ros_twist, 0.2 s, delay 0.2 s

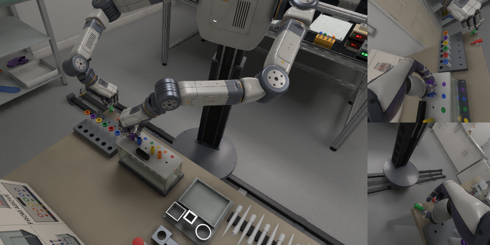R 406 -390 845, 0 0 -100, -42 91 0, 12, tips 15 28 124, 15 66 126, 6 44 74, -10 40 66, -21 40 59. L 596 -162 952, 6 -1 -100, -25 97 -3, 5, tips 14 -37 124, 23 -57 125, 6 -58 125, -10 -43 56, -22 -42 51. Camera 1085 157 1593, -68 -20 -71, -37 92 9

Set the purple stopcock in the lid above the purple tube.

right_twist: {linear: {x: 0.000, y: 0.000, z: 0.000}, angular: {x: 0.00, y: 0.00, z: 0.00}}
right_gripper: {position: 0.011}
right_thumb: {thumb_x: 0.000, thumb_y: 0.000, thumb_z: 0.000}
right_index: {index_x: 0.000, index_y: 0.000, index_z: 0.000}
right_middle: {middle_x: 0.000, middle_y: 0.000, middle_z: 0.000}
right_ring: {ring_x: 0.000, ring_y: 0.000, ring_z: 0.000}
right_little: {little_x: 0.000, little_y: 0.000, little_z: 0.000}
left_twist: {linear: {x: 0.000, y: -0.001, z: 0.005}, angular: {x: 0.00, y: 0.00, z: 0.00}}
left_gripper: {position: 0.007}
left_thumb: {thumb_x: 0.000, thumb_y: 0.026, thumb_z: 0.005}
left_index: {index_x: 0.001, index_y: -0.021, index_z: 0.001}
left_middle: {middle_x: 0.000, middle_y: -0.020, middle_z: 0.005}
left_ring: {ring_x: 0.000, ring_y: 0.000, ring_z: 0.000}
left_little: {little_x: 0.000, little_y: 0.000, little_z: 0.000}
